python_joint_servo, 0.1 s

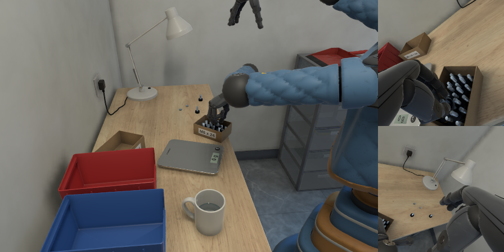R joints 116 11 -76 84 -108 98 -110, 551 3 1210, 0 0 -100, 100 0 0, 96, tips 17 -13 122, 29 106 124, 6 107 125, -18 107 121. L joints 81 16 -94 85 45 -102 123, 570 121 853, 0 0 -100, -60 -80 0, 10, tips 17 -34 124, 25 -60 125, 6 -60 124, -13 -41 66. Torso joints 342. Camera 26 893 1384, 58 -63 -51, -75 -67 -2
right.servo_j([2.022, 0.185, -1.333, 1.460, -1.885, 1.712, -1.926])
right.gripper.move(0.096)
right.move_thumb(0.017, -0.013, 0.122)
right.move_index(0.029, 0.106, 0.124)
right.move_middle(0.006, 0.107, 0.125)
right.move_ring(-0.018, 0.107, 0.121)
left.servo_j([1.413, 0.286, -1.636, 1.487, 0.790, -1.778, 2.144])
left.gripper.move(0.010)
left.move_thumb(0.017, -0.034, 0.124)
left.move_index(0.025, -0.060, 0.125)
left.move_middle(0.006, -0.060, 0.124)
left.move_ring(-0.013, -0.041, 0.066)
torso.move(0.342)

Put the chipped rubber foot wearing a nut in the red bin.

left.servo_j([1.410, 0.288, -1.637, 1.490, 0.786, -1.776, 2.146])
left.gripper.move(0.001)
left.move_thumb(0.017, -0.038, 0.124)
left.move_index(0.024, -0.054, 0.125)
left.move_middle(0.006, -0.055, 0.124)
left.move_ring(-0.013, -0.041, 0.065)
